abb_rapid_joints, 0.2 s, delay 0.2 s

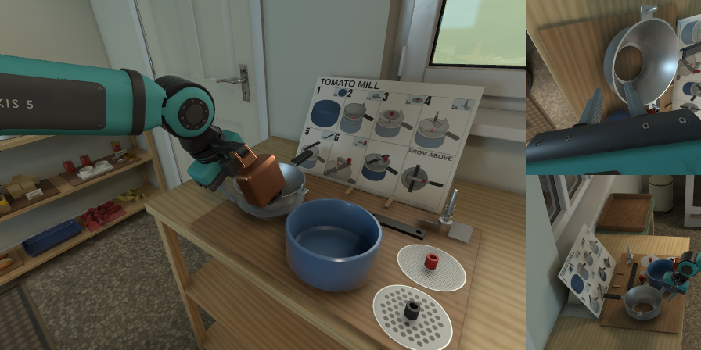R joints -16 -11 117 5 48 80, 610 177 119, 40 18 -90, 82 36 44, 36. Camera 459 -291 424, 35 79 -49, 89 -44 -7
MoveAbsJ [-16.1,-11.0,117.3,4.8,47.5,80.2], vmax, fine, tool0;
g_MoveTo 36.1;

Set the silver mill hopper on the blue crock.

MoveAbsJ [-16.5,-7.5,119.2,5.0,42.0,80.2], vmax, fine, tool0;
